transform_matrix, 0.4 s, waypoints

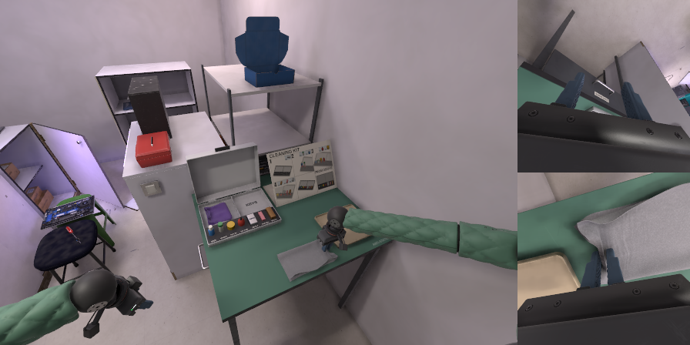R 622 -411 13, 0 5 -100, -21 98 5, 11. L 486 303 141, 28 -12 -95, 67 73 11, 60. Base. Head -10 37. Camera 145 -15 854, 78 -14 -61, -17 -98 0
right matrix: -0.977 -0.213 -0.003 0.622 -0.213 0.976 0.046 -0.411 -0.007 0.045 -0.999 0.013; gripper: 0.011
left matrix: -0.684 0.672 0.284 0.486 0.670 0.733 -0.119 0.303 -0.288 0.108 -0.951 0.141; gripper: 0.060
base: 0.000 0.000 0.000
head: -0.174 0.645

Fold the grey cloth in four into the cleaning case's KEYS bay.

right matrix: -0.977 -0.213 -0.003 0.620 -0.213 0.976 0.054 -0.407 -0.009 0.054 -0.999 0.011; gripper: 0.004
left matrix: -0.684 0.672 0.284 0.486 0.670 0.733 -0.120 0.303 -0.289 0.108 -0.951 0.141
